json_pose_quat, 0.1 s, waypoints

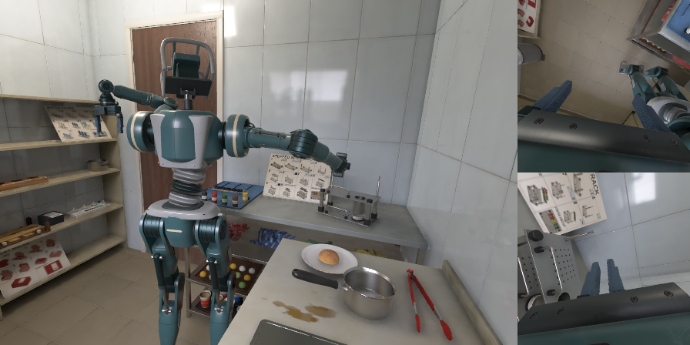R 296 -679 292, 96 -20 -17, 16 -10 98, 14. L 154 472 425, 0 0 -100, 0 -100 0, 110. Base. Camera -1005 -458 519, 97 14 -22, 15 -99 3
{"right": {"position": [0.296, -0.679, 0.292], "rotation": [0.485, 0.611, 0.463, 0.421], "gripper": 0.014}, "left": {"position": [0.154, 0.472, 0.425], "rotation": [0.000, -1.000, 0.000, 0.000], "gripper": 0.110}, "base": [0.000, 0.000, 0.000]}

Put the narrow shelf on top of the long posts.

{"right": {"position": [0.297, -0.680, 0.292], "rotation": [0.481, 0.615, 0.461, 0.422]}, "base": [-0.003, -0.005, 0.038]}
